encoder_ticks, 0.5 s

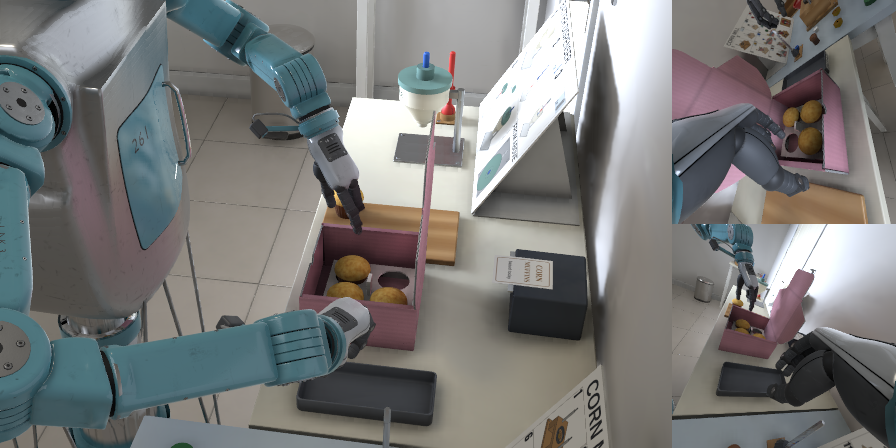R joints 49 70 -64 106 116 -43 -43, 408 -226 990, -9 32 -94, 52 82 23, 25, tips 15 26 125, 21 67 125, 4 67 126. L joints 25 50 -48 131 35 -65 7, 372 152 938, 14 10 -98, -61 80 0, 46, tips 15 -5 124, 15 -88 126, 6 -43 74. Torso joints 391. Base. Camera 518 -1046 1785, -11 81 -58, 99 13 0
2609,2840,1325,3258,3369,1563,1553,25,15,26,125,21,67,125,4,67,126,2334,2612,1506,3536,2444,1311,2126,46,15,-5,124,15,-88,126,6,-43,74,391,0,0,2048

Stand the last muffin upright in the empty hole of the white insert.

2609,2840,1325,3258,3367,1563,1554,25,15,26,125,21,67,125,4,67,126,2168,2901,1589,3566,2416,1568,2133,46,15,-5,124,15,-88,126,6,-43,74,391,0,0,2048
